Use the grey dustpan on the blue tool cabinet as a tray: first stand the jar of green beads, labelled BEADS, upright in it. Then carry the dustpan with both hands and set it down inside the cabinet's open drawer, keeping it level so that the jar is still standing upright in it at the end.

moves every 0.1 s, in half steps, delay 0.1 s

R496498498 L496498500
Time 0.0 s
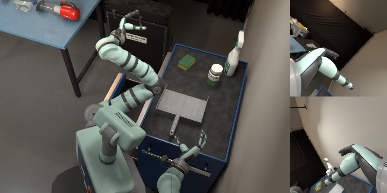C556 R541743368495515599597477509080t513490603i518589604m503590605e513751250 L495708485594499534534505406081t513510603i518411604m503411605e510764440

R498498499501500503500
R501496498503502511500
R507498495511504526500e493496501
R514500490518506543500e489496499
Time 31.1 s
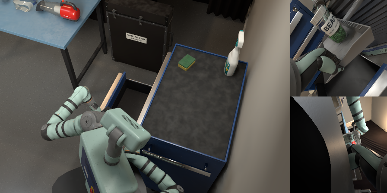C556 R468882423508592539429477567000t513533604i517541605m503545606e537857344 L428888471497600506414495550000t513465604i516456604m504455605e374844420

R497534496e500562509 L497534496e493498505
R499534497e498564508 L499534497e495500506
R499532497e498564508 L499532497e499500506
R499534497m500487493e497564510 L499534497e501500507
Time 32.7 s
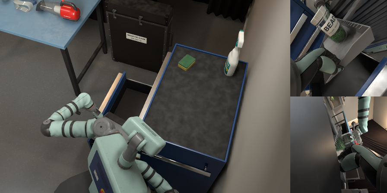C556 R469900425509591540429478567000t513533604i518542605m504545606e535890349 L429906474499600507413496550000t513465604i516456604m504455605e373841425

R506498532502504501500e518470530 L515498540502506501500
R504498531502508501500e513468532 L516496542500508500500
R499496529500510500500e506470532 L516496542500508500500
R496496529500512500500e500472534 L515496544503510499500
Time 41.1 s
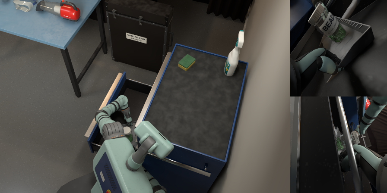C556 R482964447531592523471486595000t514532604i519541605m503546606e520909359 L471978508505600499450503586000t513465604i518456605m504455605e432897475

Rt503507498i499498499m500494497 Lt505472485
Rt502505499m501495498
Rt501504499i499498499m501496498
Ri500499499
Rt501504499i499500500
R499494497498500499500m500497499
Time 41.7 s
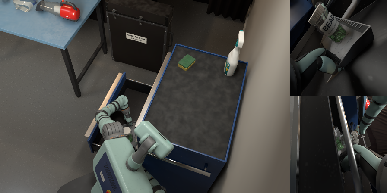C556 R482964447531592523471486595001t513530605i518542605m504545606e520909359 L471978508505600499450503586000t514465604i518456605m504455605e432897475

Rt500503499
Rm500498499
R501498498t500503499i501500500 Lt504470483m500511493
Rt500501500i501506501m500501500 Li498517490m500512493
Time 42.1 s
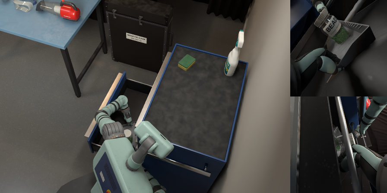C556 R481964447532592522471487595000t513531604i517541605m504543605e520909359 L471978508505600499450503586000t514465604i518456605m504455605e432897475

Rt499497500i500507500m500504500 Lt505469482
Rt499492500i500506499m500509500
Rt499494500i500509499 Li498517491m501510494
Rt500497500i500507500
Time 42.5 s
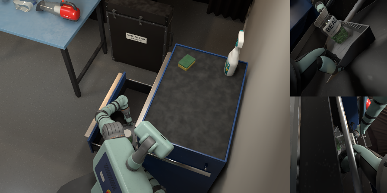C556 R482964447532592522471487595008t513527605i517546605m503549605e520909359 L471978508505600499450503586000t513465604i518456604m502455604e432897475

hold
Rt500501500
hold
L499494497504500502500
L500494496509500505500
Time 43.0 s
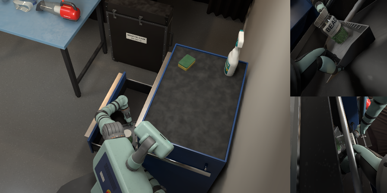C556 R482964447532592522471487595014t513526605i517552605m503552605e520909359 L471978508505600499450503586000t513465604i518456604m502455605e432897475

L503494495511500506500
L503494495511500506500
L500496496509498505500
L499496497507498504500
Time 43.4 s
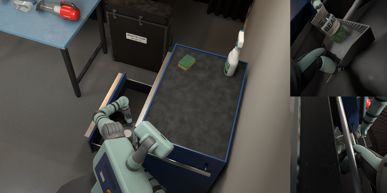C556 R482964447532592522471487595013t513526605i517552605m503552605e520909359 L471978508501600506450495587000t513465604i518456604m502455604e428896474

L499494497
L501494498503500499500
hold
hold
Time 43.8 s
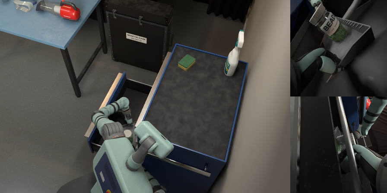C556 R482964447532592522471487595013t513526605i517552605m503552605e520909359 L471978508500600510450491586000t513465604i518456604m502455604e426896473

L499496497t504476488i499514493m501508496
Lt501492497i500505498m501503499
Lt500501500i501499500m500499500
Lt501501500i502499500m500499500
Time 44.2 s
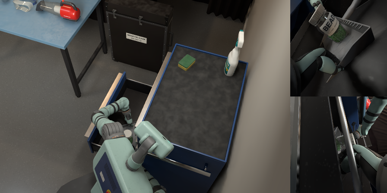C556 R482964447532592522471487595013t513526605i517552605m503552605e520909359 L471978507500599510450491586000t512466604i517455604m502454605e426896473

Lt501501500i501498500m500498500
Lt500501500i500497500m500498500
Lt500506500i500494501m500494500
Lt500507499i500492500m500495500
Lt500505500i500491501
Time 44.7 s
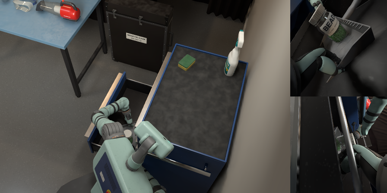C556 R482964447532592522471487595013t513526605i517552605m503552605e520909359 L471978507500599510450491586008t513471605i518452605m502450605e426896473

Li500492501m501499501
L500496500i500494501
R498492499502500501500 L500488500i500495501m501500500
R497486501 L499478497
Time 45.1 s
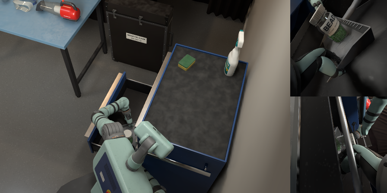C556 R482964447532592523471487595013t513526605i517552605m503552605e520909359 L471978508500599510450491586016t513474605i518444605m503447606e426896473

R496480503504500502500 L499464497i500502500
R495474504 L498452499i500505500
R494470503504500500500 L498444499
R491468504505498503500 L498438499t500503500i500499500m500496500
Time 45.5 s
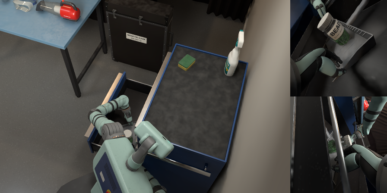C556 R481960448531592524471484595013t513526605i517552605m503552605e520909359 L471969507500599511450491586016t513474605i518445606m503447605e422892474

R489464503505496503500e511492506 L496434498503500495500t500509500i500492500m500491500
R487462504505494503500e511490508 L494434499504500488500t500514500i500486500m500486500
R484460505507492504500e510492507 L491436500506502485500t500514500i500487500m500486500
R482456504507492504500t500497500i500503500m500503500e511494506 L491436500507502481500
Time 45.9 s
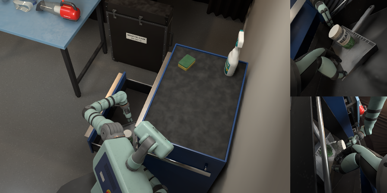C556 R478952450528592529468480593013t513526605i517552605m503552605e522908360 L470955508505599513449491586035t513484605i518436606m503437605e414883474

R481446501507490504500t500492500i500508500m500508500e512494506 L487432500508500480500
R479438501509488505500t500487500i500513500m500512500e514492507 L482428500507500481500
R479436496507488504500m500510500e515488510 L479426501507500483500i500499500
R481436493504486502500e516486513 L477426501507500483500
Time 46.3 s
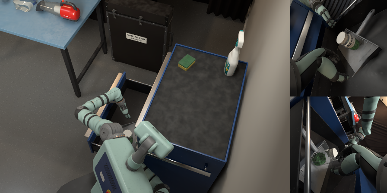C556 R473940450522590537462473588031t512517605i517562605m503562605e525907361 L468940508519596519449493586048t512491605i518431605m503430605e405877470

R482438491502486501500e516486513 L477430501506500485500
R485442490500488500500e523478521 L478436500506500489500
R488452489500490500500e527470526 L482450500505500491500
R491464491500492500500e519476519 L487466500502500492500
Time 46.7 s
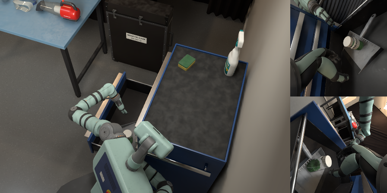C556 R470927449518590539453472584040t512513605i517566605m503565605e529903364 L463926508528593524448494585049t512491605i518430606m503430605e397871465

R496480495 L491480500
R499492497
hold
hold
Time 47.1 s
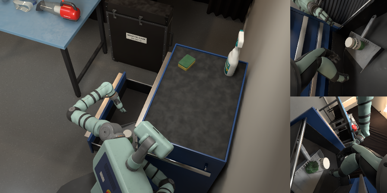C556 R469924448517590540451473583040t512513605i517566605m503565605e531900366 L462923509530592524448495585049t512491605i518430606m503430605e395869463

hold
hold
hold
hold
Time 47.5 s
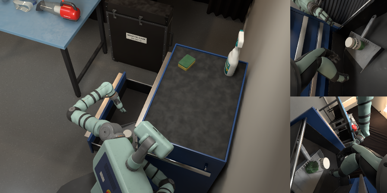C556 R469924448517590540451473583040t512513605i517566605m503565605e531900366 L462923509530592524448495585049t512491605i518430606m503430605e395869463

hold
hold
hold
hold
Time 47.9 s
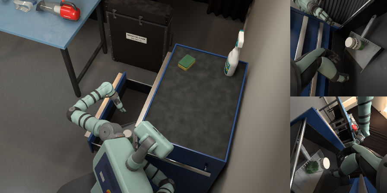C556 R469924448517590540451473583040t512513605i517566605m503565605e531900366 L462923509530592524448495585049t512491605i518430606m503430605e395869463

done
